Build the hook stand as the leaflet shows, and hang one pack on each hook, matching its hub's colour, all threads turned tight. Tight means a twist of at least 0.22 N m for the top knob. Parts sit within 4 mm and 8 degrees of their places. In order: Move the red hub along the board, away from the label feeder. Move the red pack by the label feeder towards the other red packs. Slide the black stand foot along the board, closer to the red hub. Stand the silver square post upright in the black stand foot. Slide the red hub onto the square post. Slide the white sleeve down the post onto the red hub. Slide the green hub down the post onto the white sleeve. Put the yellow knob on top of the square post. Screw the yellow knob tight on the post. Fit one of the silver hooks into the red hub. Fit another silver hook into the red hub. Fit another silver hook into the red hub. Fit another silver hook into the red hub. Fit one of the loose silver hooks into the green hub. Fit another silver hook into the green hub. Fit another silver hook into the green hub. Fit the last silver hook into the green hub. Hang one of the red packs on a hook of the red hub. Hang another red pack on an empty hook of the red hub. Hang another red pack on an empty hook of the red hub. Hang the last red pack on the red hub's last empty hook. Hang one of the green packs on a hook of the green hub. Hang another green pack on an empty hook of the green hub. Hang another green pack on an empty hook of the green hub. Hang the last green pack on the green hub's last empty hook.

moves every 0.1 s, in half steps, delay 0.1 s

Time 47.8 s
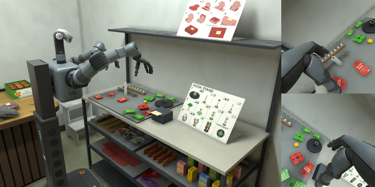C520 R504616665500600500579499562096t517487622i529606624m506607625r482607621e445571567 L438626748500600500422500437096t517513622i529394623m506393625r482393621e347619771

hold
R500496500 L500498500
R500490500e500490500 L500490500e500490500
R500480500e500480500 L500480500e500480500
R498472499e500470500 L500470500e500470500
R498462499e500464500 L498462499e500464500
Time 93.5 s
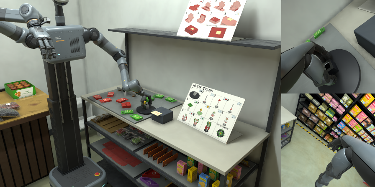C520 R386555538500600500567499426096t517487622i529606623m506607625r482607621e284511591 L511686684501600500427500431054t517488623i527417625m506417625r487460564e456597739

L499470502r500500502
L499474502r500500501
L500484500r500500501
hold
hold
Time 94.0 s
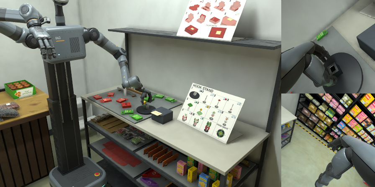C520 R386555538500600500567499426096t517487622i529606623m506607625r482607621e284511591 L511681684501600500428500431055t517488623i527418625m506418625r487460567e456595741

L500500500
hold
Lt500503501i500497500m500499500r500500501
Lt500510501i501490501m500493501r500501513
Lt500518500i502481500m500484501r500489538
Lt501520499i502481499m500479500r497454553
Lt500515498i501489498m500482499r495436541
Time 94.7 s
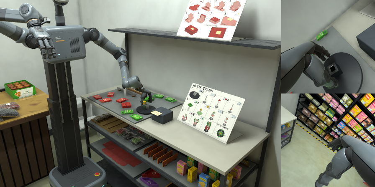C520 R386555538500600500567499426096t517487622i529606623m506607625r482607621e284511591 L511681684501600500428500431087t517505624i529399625m506403626r487451605e456595741

Li501495498r495444517
Lr498476501
Lr499489498
L500498503t500497501i500501500m500503500r500499499
L496496519t500491502i499506500m500508500r500505499
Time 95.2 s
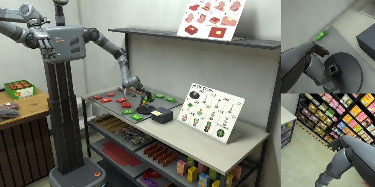C520 R386555538500600500567499426096t517487622i529606623m506607625r482607621e284511591 L511680684501600500428500431096t517512622i529399625m506393625r482395622e456595741

L490490540502498501500t500489502i499510500m500512500r501510499
L487476568502496504500t500489501m500511500r501510499
L488462586502496504500t500489500i499507499m500511500r501511500e494440568
L490454597502496504500t500491499i499509499m500512499r501512500e495424571
L494450598502496504500t500491500i499510500m500512500r501512500e493416567
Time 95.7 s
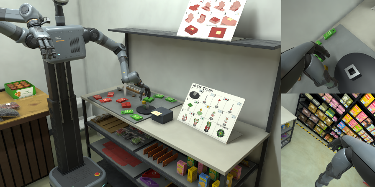C520 R386555538500600500567499426096t517487622i529606623m506607625r482607621e284511591 L508673703498600501429500429067t517495624i527413625m506411625r484412621e454583756

L496448596503496502500t500490500i499511500m500512500r501512500e490410560
L497446595504494501500t500489500i500505500m500510500r500505500e493398550
L497446595i500505500m500505500r500505500
L498450593503496500500t500500499m500501500r500503500
L497460575t501491499i499510499m500504500
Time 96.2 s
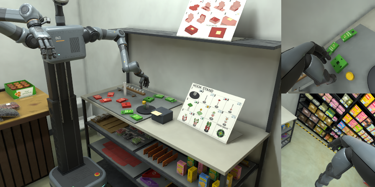C520 R386555538500600500567499426096t517487622i529606623m506607625r482607621e284511591 L507659729497600503432501426043t517483624i526423625m506423625r485423621e452554768

L497472555503498500500t500498500i500502500m500502500e512410484
L498480546503498500500t500492499i500504499m500503499e511424478
L496482542t499502500i500496500m500499500e491456498
L493480547501500498500e456498539
L490472570501500496500e405540581
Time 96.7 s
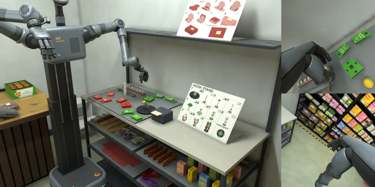C520 R386555538500600500567500426096t517487622i529606623m506607625r482607621e284511591 L506653741498600504433502426038t517480623i526426624m506425624r485425621e450539769

L489468589502500494500e361578596
L480472600502500491500e339598579
L472480601503500490500e332594552
L462490599503502490500e332592522
L452502594500504490500e335590494
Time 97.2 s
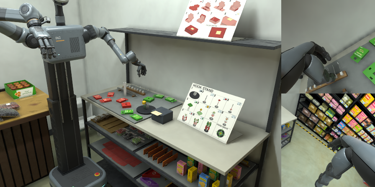C520 R385555539500600499567499426096t517487622i529606623m506607625r482607621e284511591 L500646767505600505433507426040t516481623i526425624m506425625r485425621e408561786

L440516587499504492500e344584471
L429528579499506494500e362572455
L423540567498506496500e382560444
L420548558497506500500e400548440
L418556546498506503500e419538442
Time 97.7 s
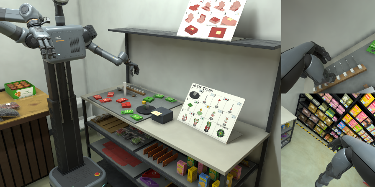C520 R385555539501600500567499426096t517487622i529606623m506607625r482607621e284511591 L481654787509600503429508430040t516481623i526425624m506425625r485425621e373579775

L420560538498504506500e435528447
L421568529497504508500e453522455
L427574521497504508500
L439578515498504509500
L456574509500502507500
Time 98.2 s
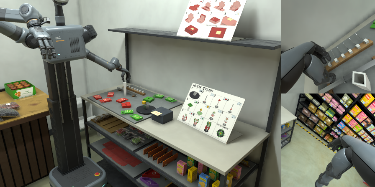C520 R385555538501600500567499426096t517487622i529606623m506607625r482607621e284511591 L461672795502600501426502433040t516481623i526425624m506425625r485425621e362585764

L473558503499500504500
L488536499
L496516499
L500504500
hold
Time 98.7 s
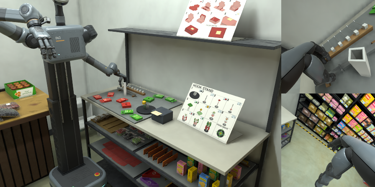C520 R386555538500600500567499426096t517487622i529606623m506607625r482607621e284511591 L457681795500600500426500433040t516481623i526425624m506425625r485425621e362589761

hold
hold
hold
L501516498t500495500i500504500m500505500r500505500
L501534498502502501500
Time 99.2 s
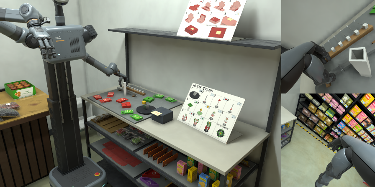C520 R386555539501600500567499426096t517487622i529606623m506607625r482607621e284511591 L457683795500600500426500433039t516480623i526425624m506426625r485425621e363590760

L501542498i500504500m500505500r500505500
L500540500t500497500i500504500m500505500r500505500
L500536500t500497500i500504500m500505500r500505500
L500528500i500504500m500505500r500505500
L500516500t500497500i500504500m500505500r500505500
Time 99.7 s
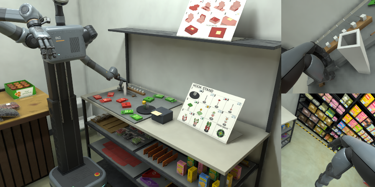C520 R386555539500600500567499426096t517487622i529606623m506607625r482607621e284511591 L457693795500600501425500434025t517475623i525432624m506434625r486434621e366596757

Lt500497500i500504500m500505500r500505500
Lt500497500i500504500m500505500r500505500
Lt500497500i500504500m500505500r500505500
Lt500496500i500504500m500505500r500505500
Lt500496500i500504500m500505500r500505500
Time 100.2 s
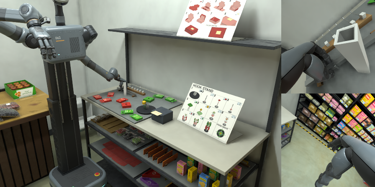C520 R386555538501600500567499426096t517487622i529606623m506607625r482607621e284511591 L457693795500600501425500434015t517471623i525438624m506441625r486441621e366597757

Lt500501500i500504500m500500499r500503500
Li500504500r500500499
L500498500i500504500m500499499
L500488500t500498500i500501500r500501500
L500478500t501488497i500504498m500503499r500501500
